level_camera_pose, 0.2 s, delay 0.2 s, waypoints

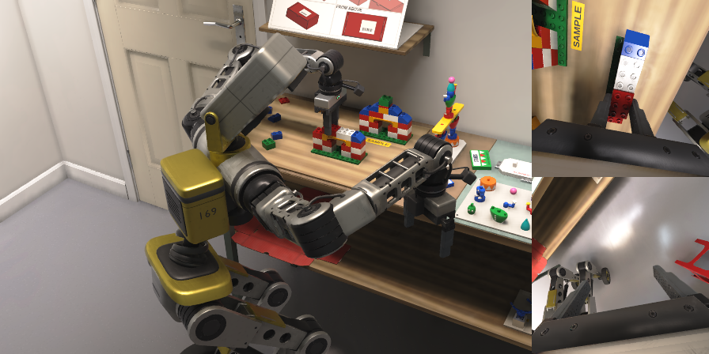R 274 915 1119, 0 100 0, 45 0 -89, 110. L 119 983 1728, 0 100 0, -55 0 -84, 31. Base. Camera 1074, -4 55 83, 100 8 0
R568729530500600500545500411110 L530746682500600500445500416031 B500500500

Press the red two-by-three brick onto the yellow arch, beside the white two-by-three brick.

R569729530 L530746682500600500445500416041
